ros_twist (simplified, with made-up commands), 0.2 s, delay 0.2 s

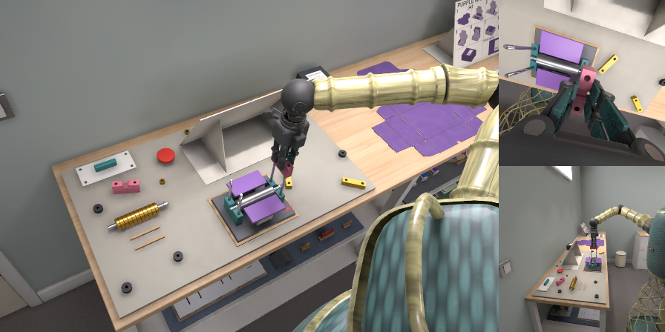R 574 -371 221, 0 0 -100, -16 -99 0, 20. Base. Camera 130 248 1097, 43 -46 -78, -65 -76 10

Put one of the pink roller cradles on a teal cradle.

twist: {linear: {x: 0.002, y: -0.004, z: -0.026}, angular: {x: -0.03, y: -0.03, z: 0.00}}
gripper: {position: 0.009}
cmd_vel: {linear: {x: 0.000, y: 0.000}, angular: {z: 0.00}}
